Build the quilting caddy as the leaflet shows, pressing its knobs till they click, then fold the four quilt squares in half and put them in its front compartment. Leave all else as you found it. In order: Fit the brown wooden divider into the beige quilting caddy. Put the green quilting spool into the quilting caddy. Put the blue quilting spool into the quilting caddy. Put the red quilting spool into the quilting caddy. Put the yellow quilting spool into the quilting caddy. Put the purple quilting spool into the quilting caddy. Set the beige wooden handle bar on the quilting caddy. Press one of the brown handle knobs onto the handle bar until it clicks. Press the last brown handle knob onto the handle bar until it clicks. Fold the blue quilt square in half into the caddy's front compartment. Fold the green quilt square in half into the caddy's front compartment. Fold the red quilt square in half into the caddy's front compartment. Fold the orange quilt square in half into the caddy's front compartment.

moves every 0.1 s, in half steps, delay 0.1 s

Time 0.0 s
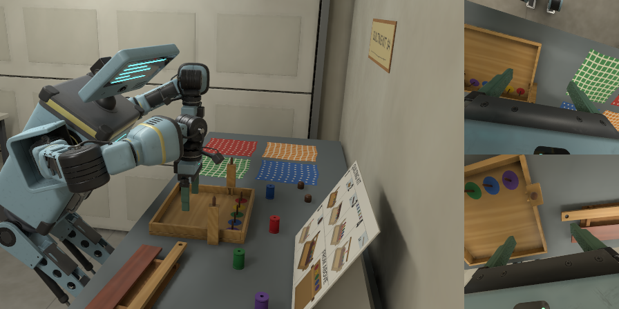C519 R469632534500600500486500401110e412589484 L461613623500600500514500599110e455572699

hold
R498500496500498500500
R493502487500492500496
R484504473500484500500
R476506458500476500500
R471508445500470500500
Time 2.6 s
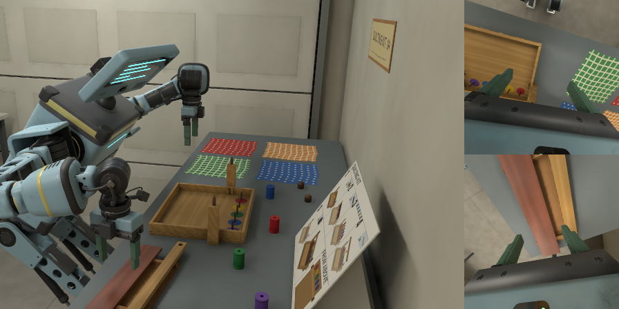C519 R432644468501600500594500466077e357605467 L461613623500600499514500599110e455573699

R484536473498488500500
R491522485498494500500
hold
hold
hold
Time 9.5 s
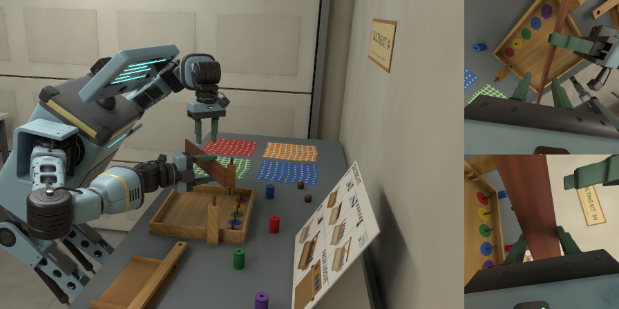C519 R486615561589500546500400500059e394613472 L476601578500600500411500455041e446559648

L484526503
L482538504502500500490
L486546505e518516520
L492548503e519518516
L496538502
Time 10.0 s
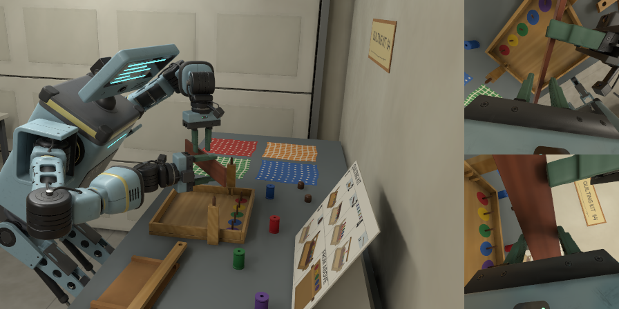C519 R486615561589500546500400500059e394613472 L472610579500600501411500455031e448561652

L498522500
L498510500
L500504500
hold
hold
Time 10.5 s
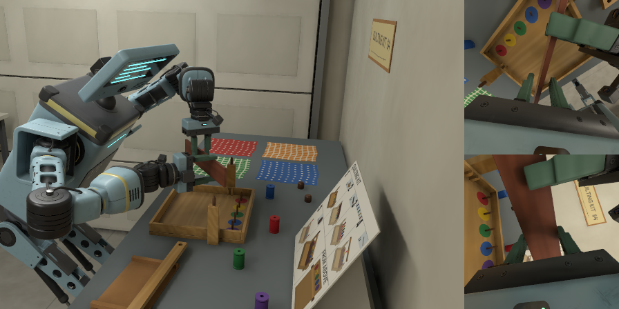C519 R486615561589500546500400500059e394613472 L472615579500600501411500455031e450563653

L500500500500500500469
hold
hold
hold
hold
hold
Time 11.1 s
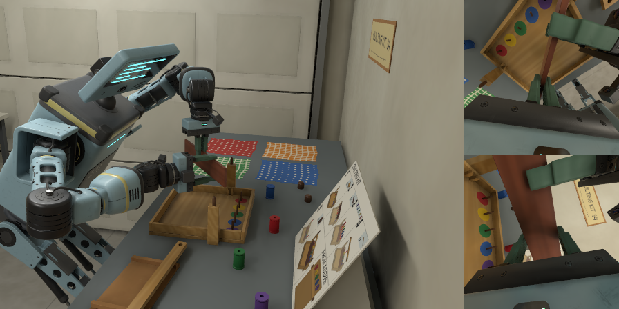C519 R486615561589500546500400500059e394613472 L472615579500600500411500454007e450563653

hold
hold
R500502500500500500521
hold
R500500500
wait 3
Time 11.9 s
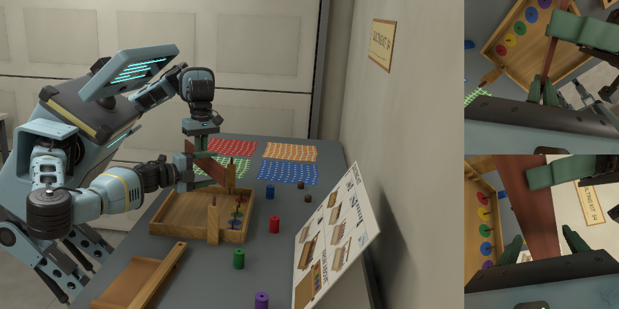C519 R486615561589500546500400500080e394613472 L472615579500600501411500455007e450563653

R489500493
R473500486
R462500473498504504500
R461500464497508510497
R475498460494512520500
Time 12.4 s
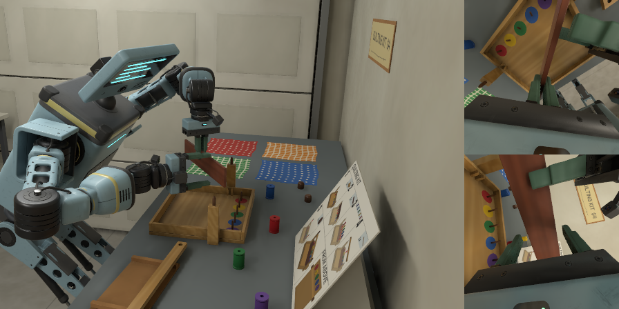C519 R480615557590502544502400501080e388612470 L472615579500600501411500455007e450563653

R493498459494516528500
R501498460491520529500
R503500460491520529497
R501498460491520531500 L502500500500502500500
R501498460491520531500 L506502501500506500500
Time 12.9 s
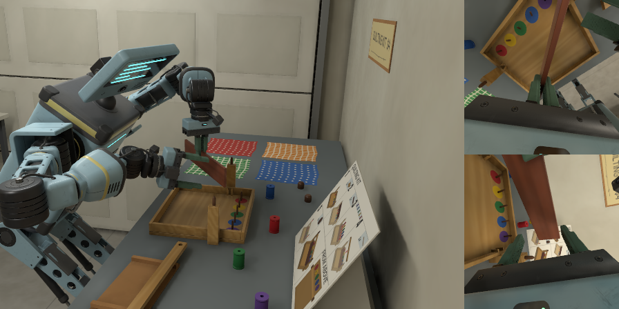C519 R478615546592527528527404504074e382604469 L472615579500600501411500455007e450563653

R499498462493518530500 L512504501500510500500
R499498460493518530497e510470505 L518506502500514500500e502506498
R500498458491520531500 L520508502500518500500e506512499
R499498460491520531500 L522508502500518500500
R503502462495520530500 L522508502500518500500
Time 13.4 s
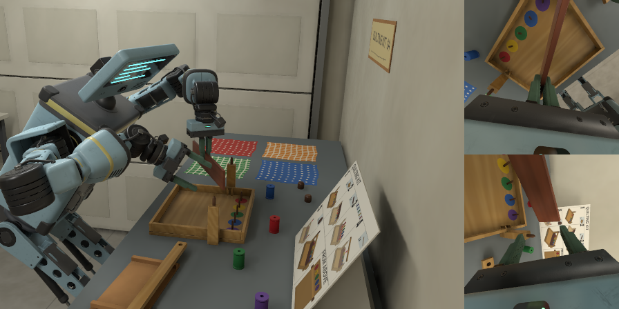C519 R478614536584553510553415504071e384597470 L476616579500600501406500466007e451565652

R509506463500520528496 L522508500500518500500
R515510463504522526500 L522508500500518500500
R521512464506524527500 L522508502498518500500
R525514464508524527500 L522508502498518500500
R525514466508524527497 L522508502500518500500
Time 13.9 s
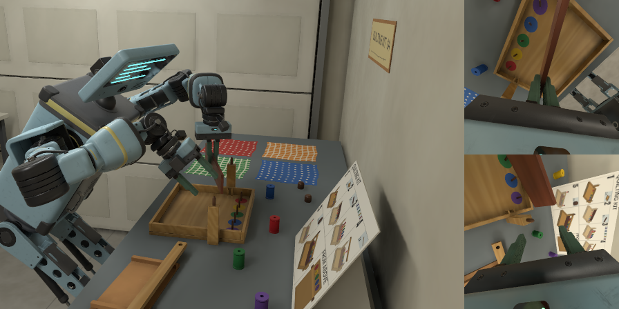C519 R482616525568573496572432490067e392593472 L482619579500600500402500482007e453569651

R523516466506524525500 L520510500500518500500
R521514466506524525500 L520512500500518498500
R523514468508524525500 L518518500500518498500
R523512468508524525497 L516526499500518500500
R523514466506524527500 L516532499500518500500
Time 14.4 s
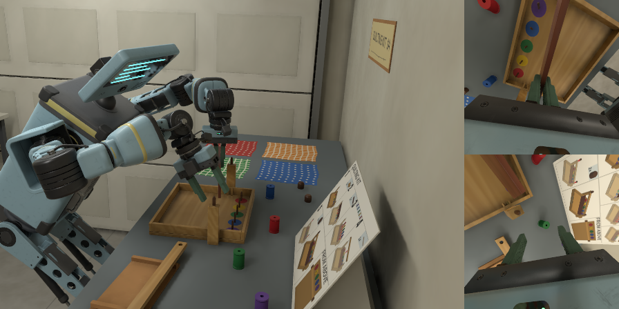C519 R488620516547588489582452468061e401590477 L487623579500600500400500499007e454572650

R523512468506524527500e536482525 L516534497500518500500
R523512468508526525500e538484527 L514536497500516500500
R521512468508526525496 L510536499500514500500
R521522472508524523500 L506538501
R524532476508524521500 L502538500
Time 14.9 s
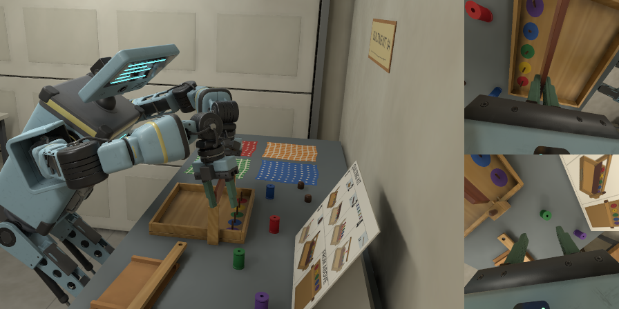C519 R494624508522597488581475446057e411587484 L490632579500600500401500514007e456578648

R528548480511528517500 L500538500500500500500
R527562484513530515500 L500536500
R527566486513528513500 L500528500
R527560488513526513497 L500516500
R521546492509520509500 L500506500
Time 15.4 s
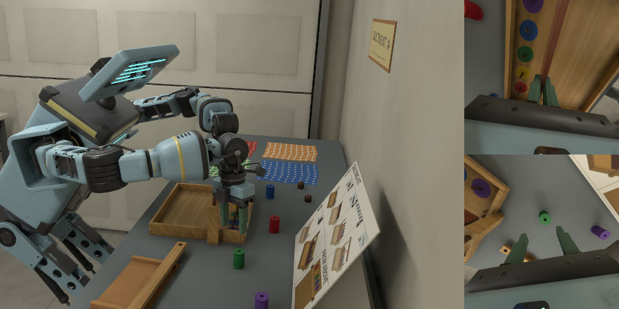C519 R501638503504600496567494426057e422592491 L491641579500600500401500514007e458583649

R512530495506512505500
R504512496502506502500
L500498500
R500500500
hold
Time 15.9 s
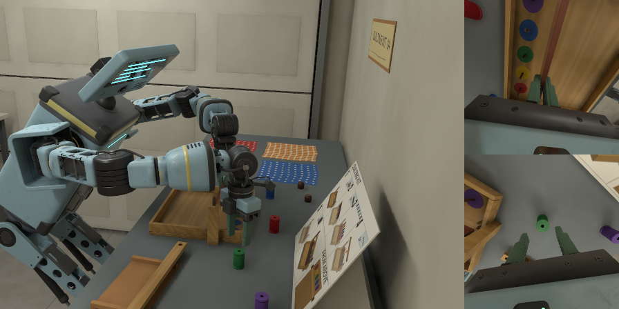C519 R503644502500600500560500420054e427596495 L491641579500600500401500514007e458583649

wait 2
L502502500
L504506498500502500500
L504508498
L502510498
L500510500
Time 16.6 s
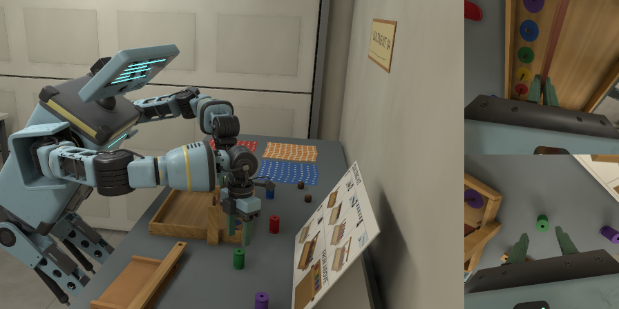C519 R503644502500600500560500420054e427596495 L491643579500600500401500515007e458584649

L500512500
L500512500
L500510500
L500510500
L500510500
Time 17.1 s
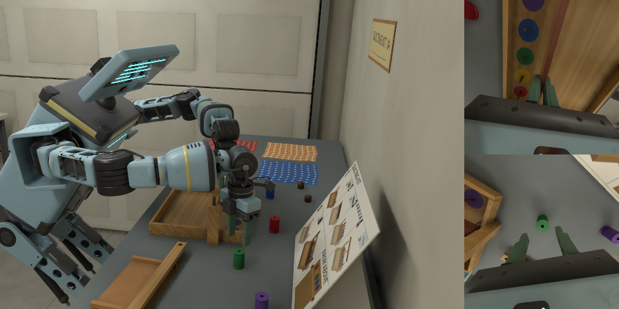C519 R503644502500600500560500420054e427596495 L491646578500600500401500515007e459586649

L500510500
L500506500
L500504500
hold
hold
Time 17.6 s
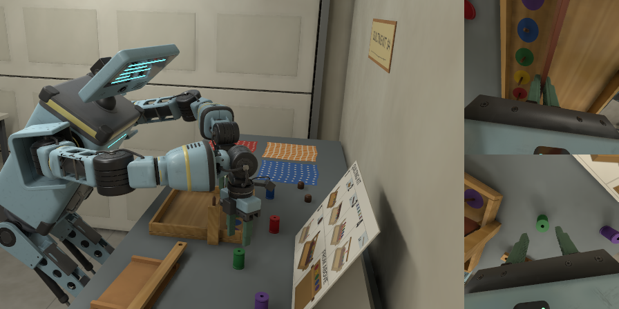C519 R503644502500600500560500420054e427596495 L491648578500600500401500515007e459587649

hold
L500500500
L500504500
L500508500
L500510500
L500512500e498496500
L500512502e500498500
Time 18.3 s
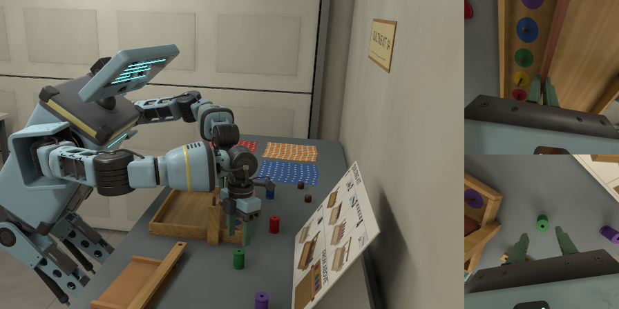C519 R503644502500600500560500420054e427596495 L491650578500600500401500515007e459588649

L498512500
L500512500
L500508500
L500504500
hold
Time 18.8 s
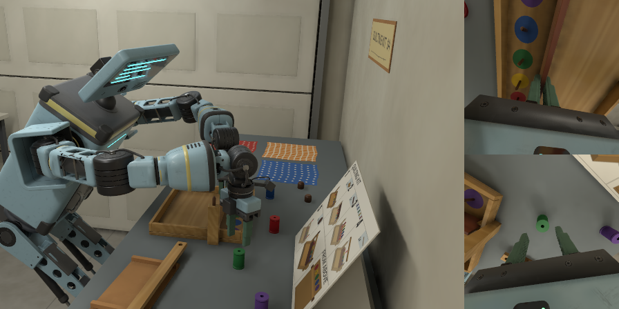C519 R503644502500600500560500420054e427596495 L491652578500600499401500515007e460588649

L500502500
hold
hold
L500502500502500500527
hold
L500500500
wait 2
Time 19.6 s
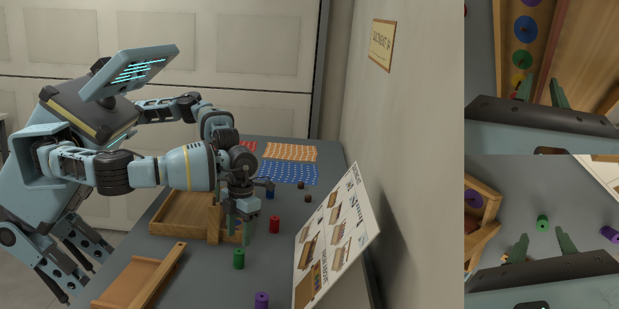C519 R503644502500600500560500420054e427596495 L491653578500600500401500515034e459588648

hold
R500504500 L500490500
R502508500500500500497 L500480500
R502514500 L500462500500500500503
R504520500 L500448500500500500505
R504526498 L500440500
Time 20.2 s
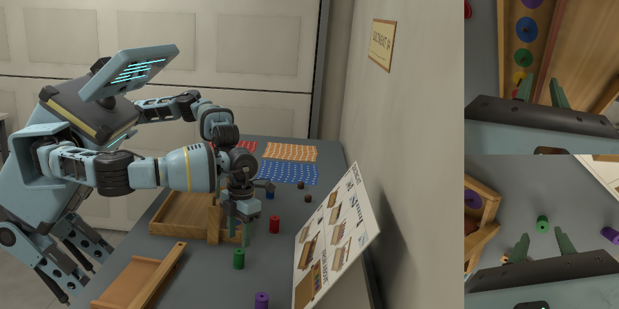C519 R503645502500600500560500420051e427597495 L491648578500600500401500515037e459586648

R502528498500500500497 L498438504500498500500
R500528500 L493446513500492500500
R500526500e498508498 L487454529500484500503
R500526500e498506498 L480466544500474500500
R500524500e502506500 L473474554500468500500
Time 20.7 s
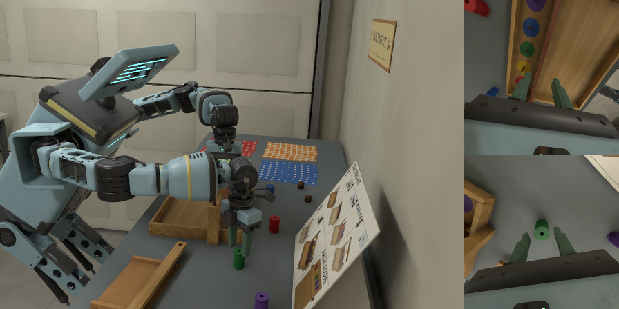C519 R504653502500600500560500420048e427600495 L490633581500600500400500509042e458578652

R500518500 L471478560500466500500
R502510500500500500472 L473476560500466500504
R500506500500500500500 L471480560500466502500
L471478558500466502500
L471478560500466500500
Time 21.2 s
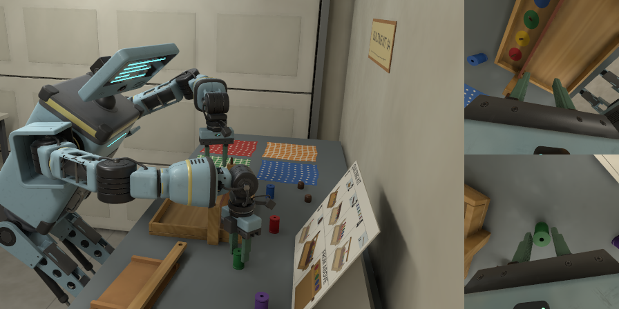C519 R504657502500600500560500420031e427601495 L483627597500600500402500479046e457569670

L473478560500466500504e490488563
L473478562500466502500e492498564
L474482564500466502500e494508568
L478486568500468500500e490506569
L484496573502468500503e490514571
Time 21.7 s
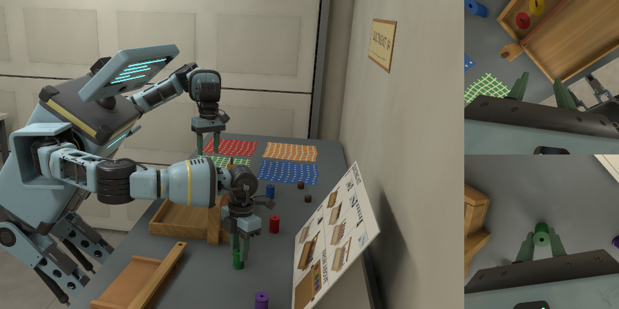C519 R504657502500600500560500420029e427601495 L476621614500600500414500449050e455567689

L487500577502466500500e488520573
L487502579500466502500e485528577
L487502581500466500500e479524576
L487502581500466500503e472516572
L487502581502466502500e464510571
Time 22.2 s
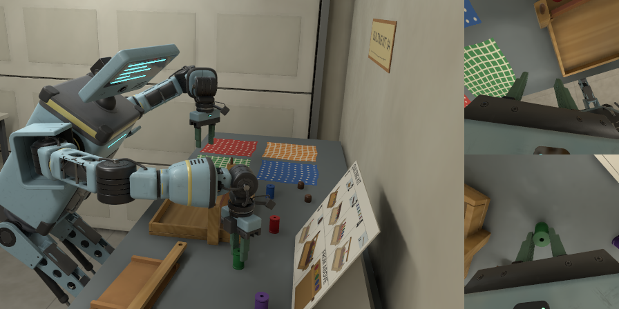C519 R504657502500600500560500420029e427601495 L472621634501600500434500425053e451572709

L487502581502466502500e462514567
L487502581500466500500e464530569
L487502581500468500503e464536565
L489502577500468500500
L490502569502470500500
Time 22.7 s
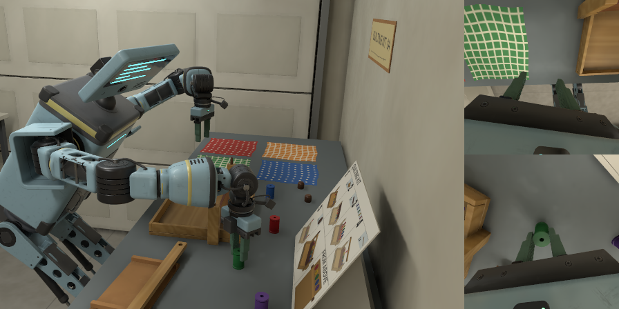C519 R504656502500600500560500420029e427601495 L469621656500600500461500408059e441578728

L492502551502478500500
L495500534500486502500
L499500516
L500500504
hold
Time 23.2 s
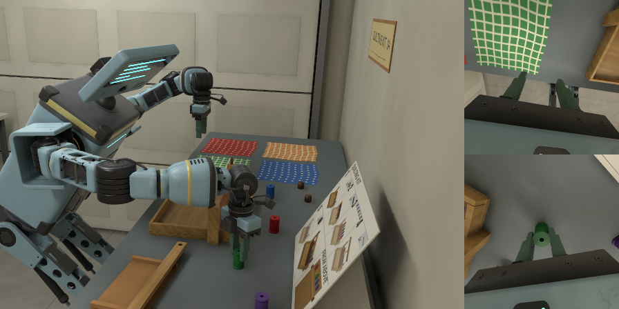C519 R504657502500600500560500420029e427601495 L467621669500600500478500403059e434582737

hold
R500488500
R500474500
R500452500
R500438502
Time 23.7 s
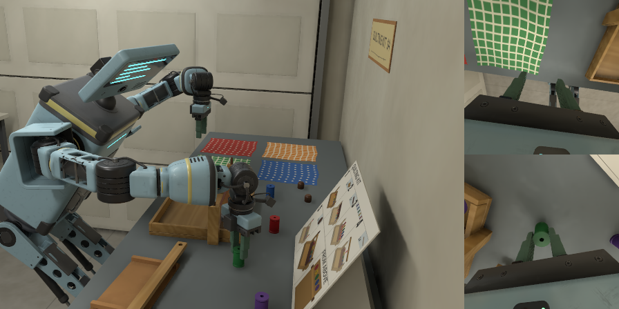C519 R504654502500600500560500420029e427600495 L467622668500600500477500403059e434582737

R499432514500502500500e501464506
R497438530500504500500
R497456556500510500500
R495474582500514500500
R494486598500516502500
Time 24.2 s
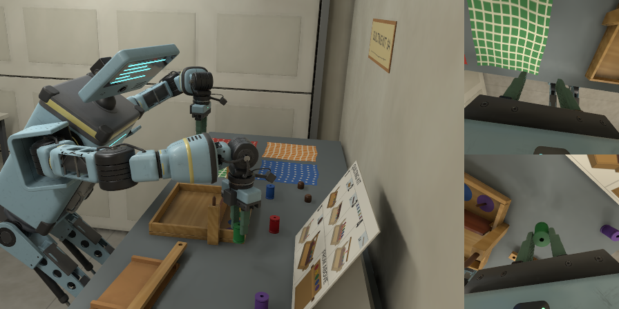C519 R503639508501600500557500418029e428593497 L467621668500600500477500403059e434582737

R493488604502516500500e516486523
R495492604502516500500e519484530
R497494602500516500500
R499498604500516500500
R501504602500514500500
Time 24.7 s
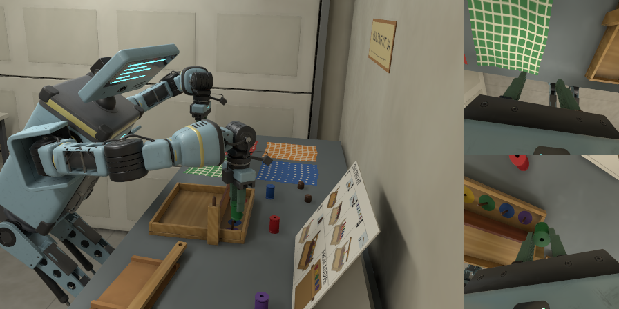C519 R502636535500600500544500410029e433590504 L467621668500600500477500403059e434582737

R503504603502514500500
R503504601502514500500e529496557
R502508593500514500500e525492556
R501512580500510500500
R503522558500506500500
